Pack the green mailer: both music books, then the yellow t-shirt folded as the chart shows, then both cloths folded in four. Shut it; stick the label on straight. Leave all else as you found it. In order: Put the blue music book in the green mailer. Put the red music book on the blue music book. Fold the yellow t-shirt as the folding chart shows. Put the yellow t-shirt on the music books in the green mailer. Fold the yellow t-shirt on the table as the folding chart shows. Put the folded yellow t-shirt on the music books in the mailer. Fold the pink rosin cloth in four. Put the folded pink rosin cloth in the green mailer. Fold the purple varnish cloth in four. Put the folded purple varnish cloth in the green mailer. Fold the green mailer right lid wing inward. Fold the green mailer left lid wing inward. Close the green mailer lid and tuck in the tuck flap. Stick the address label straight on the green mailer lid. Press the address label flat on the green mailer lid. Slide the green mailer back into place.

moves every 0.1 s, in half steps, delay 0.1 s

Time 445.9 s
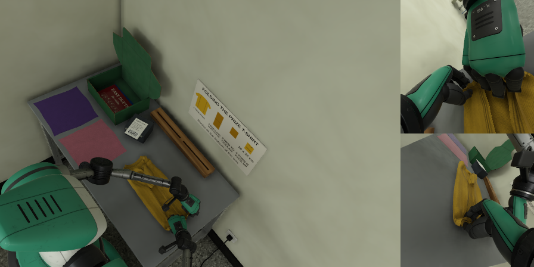C556 R540885364504597522461481590000t515544621i522557625m505557625r487553622l472555609e542815254 L560881381505599511415499553002t517457622i521440625m504441625r487446622l473444609e455823398

R492488501494500498500 L495490506498500499500
R490480502494500498500t503522489i497484494m500492497 L495488506
R490476505493502496500t502514494i498488496m500495498 L494486508497500497500
R488472511491502498500t502507498i498492498m500497499l500499500 L490482512497500497500
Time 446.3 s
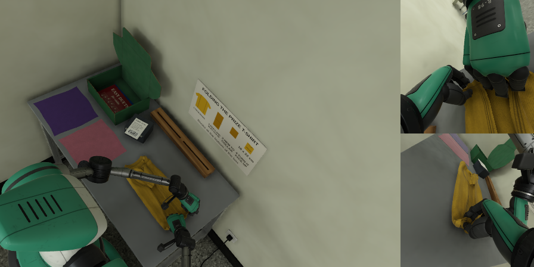C556 R538881364506598517461487591000t514544622i521557625m504556625r487552622l472554609e542814254 L559879382507599509415501553002t517457622i521440625m504441625r487446622l473444609e453823400

R484470518490502497500t502508497m500496498r500499500 L484476518497500495500
R481466523490502497500t502509497i499491497 L481472523497500495500
R476468525488502495500l500499500 L478470526495502493500
R479470524491500495500r500499500 L481470523495502493500
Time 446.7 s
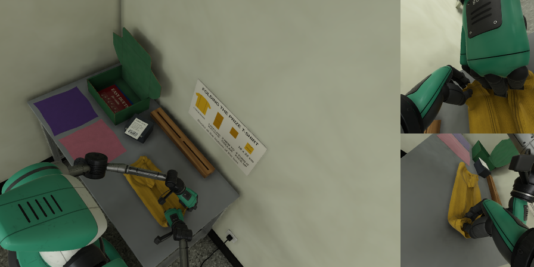C556 R535875368509599510462494592000t514544622i521557626m504556625r487552622l472553609e544814259 L555873386511599507416505553002t517457622i521440625m504441625r487446622l473444609e448823405

R482476521493500496500 L483476520497500495500t500490496i499510497m500505498
R488484514494502498500 L490484512497500497500t500491497e484496518
Lt500492497i499509497e494494510
R499498502500500500500 Ll500501500
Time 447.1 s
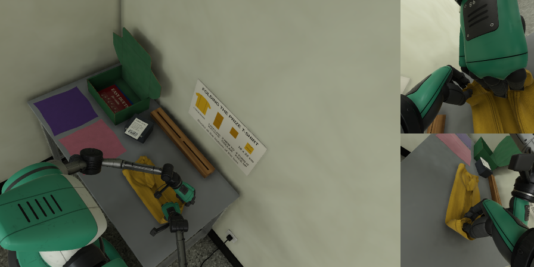C556 R532872371511599506463499593000t514544622i521557626m504556625r487551622l472553609e545814263 L553870389513599505416509553001t516457622i521441626m504441625r487446622l473444609e444823408

Lr501501500
L498500499i500509497
hold
L499500502
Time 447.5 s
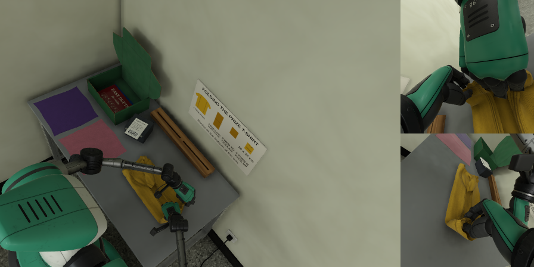C556 R532872371511599506462498593000t514544622i521557626m504556625r487551622l472553609e545814263 L553870389513599505416508553001t516457622i521441626m504441625r488446622l473445609e444823408

hold
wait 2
L502500501
hold
hold
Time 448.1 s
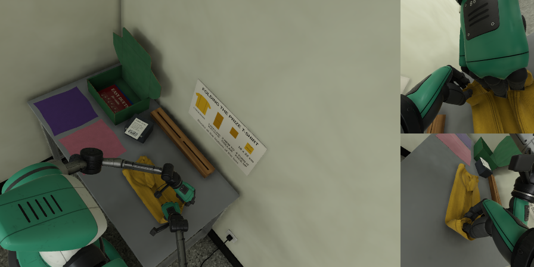C556 R532872371511599506462498593000t514544622i521557626m504556625r487551622l472553609e545814263 L553870389513599505416508553001t516457622i521441626m504441625r488446622l473445609e444823408

hold
R493490505498500499500 L494490508500500497500
R487480512496500499500 L487480515498500496500
R482470521494500498500 L481470523497500495500
R478464526493502496500 L478466526497502495500
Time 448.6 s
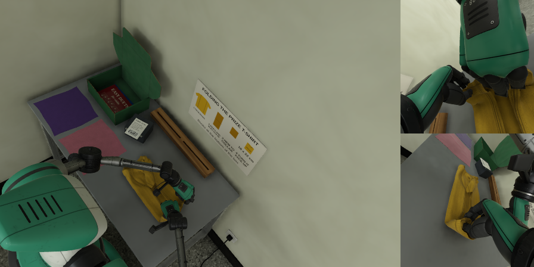C556 R530869373511599504463501593000t514544622i521557626m504556625r487551622l472553609e545814266 L551867392516599504416511553001t516457622i521441626m504441625r488446622l473445609e441823411

R473460532493502496500 L474462530497502495500
R469460534491500498500 L470462535497500495500
R467464535491500498500 L468464538494500495500t500488495i499511496m500506498
R466468540493502496500 L465468541495502493500t501485493i499513495
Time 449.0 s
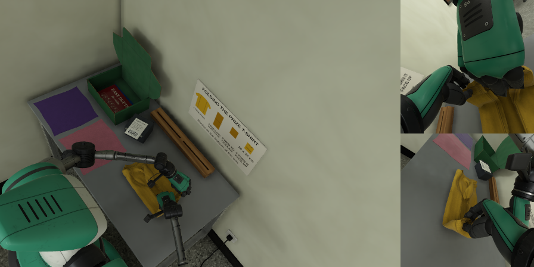C556 R524861379513599498463507593000t514544622i521557626m504556625r487551622l472553609e546814277 L545859398520598501417516553001t516457622i521441626m504441625r488446622l473445609e433822415

R461472546493502496500e500492571 L461472546494502492500t501482492i499515494m501507497
R456474552493500496500 L456476552494502492500t502479490i499516493m501508496
R452476556493500496500 L451476558494500492500t502476488i499518493m501509496r500501500
R448478561493502496500 L448478561494500492500t503475487i499519492m500510495
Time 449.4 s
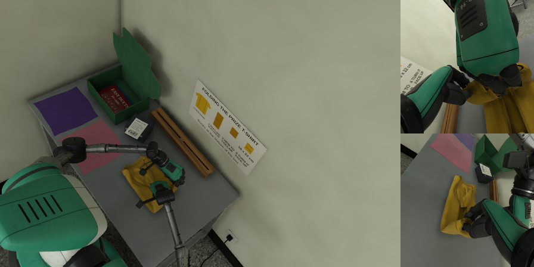C556 R515856389516598492464513592000t514544622i521557626m504556625r487551622l472553609e545813292 L536853409526597497419523554000t517456622i521440626m504441625r488446622l473445609e422821420

R448484561493502496500 L448486561494502492500
R449492559494500498500t502511495i499490496 L449494559494502492500i498520492r500502499l500501500
R451500558496500499500t502510497i499491497 L451500558494502492500t502475487
R452506556497500497500t503513495i499490496m500495498 L451508558495502493500
